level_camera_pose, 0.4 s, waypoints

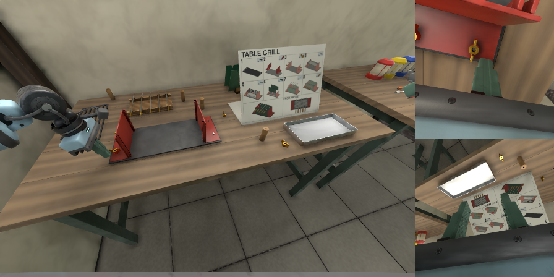R 384 113 225, -1 88 47, -100 -1 -1, 50. L -351 383 292, 16 99 4, 26 0 -97, 0. Base. Head 0 47. Camera 426, 0 73 69, 100 0 0
R596528306499588547400499499050 L412596323516599504526500403000 B500500500 E500500

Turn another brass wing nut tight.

L410596332 E499499
